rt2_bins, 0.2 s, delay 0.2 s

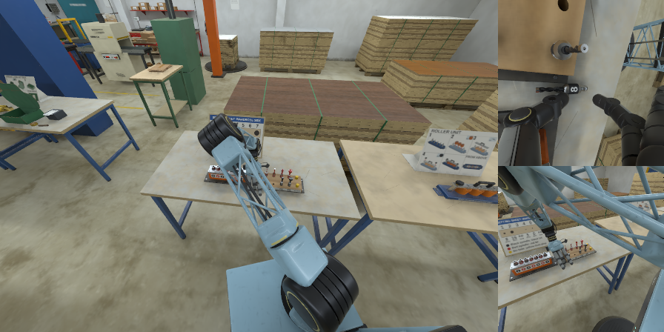R 675 21 41, -42 3 -91, -89 17 42, 40, tips 0 -33 175, 30 123 159, 0 30 178, -30 123 158. Camera 20 188 908, 69 -14 -71, -20 -98 0

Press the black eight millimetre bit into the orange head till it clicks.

0 122 128 128 128 128 128 188 128 128 128 128 128 128 128 128 128 128 128 128
